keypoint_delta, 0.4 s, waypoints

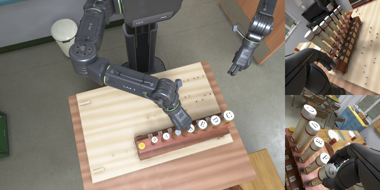R 143 818 178, 0 100 1, 72 0 -69, 23, tips 12 20 104, 21 56 105, 5 55 105, -9 36 47, -18 35 42. L 391 849 429, 0 100 0, 37 0 93, 47, tips 13 -9 104, 20 -69 105, 6 -69 105, -9 -34 55, -18 -32 50. Base. Camera 1133, -1 94 33, 100 1 0

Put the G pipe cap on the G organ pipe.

R496501466510500489489500509t502521494i498489497m500490496r500500500l500500500 L501501500502500505499500496t500500500i500500500r500500499l500500500 B500500500
